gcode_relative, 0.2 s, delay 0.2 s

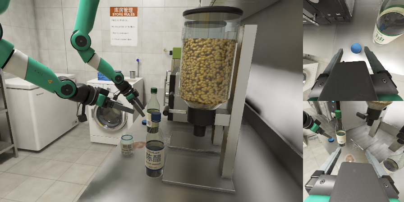R 178 0 195, 60 67 -44, 75 -67 0, 80. L 182 312 81, 50 31 -81, 24 -95 -22, 69. Base. Camera 404 -693 431, -16 95 -27, 98 18 3

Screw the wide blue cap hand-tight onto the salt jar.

T1 G91 G1 X0.0 Y0.0 Z0.0 A0.0 B0.0 C0.0 S80.0
T2 G91 G1 X4.7 Y2.9 Z-15.6 A-3.6 B5.6 C-0.2 S69.5
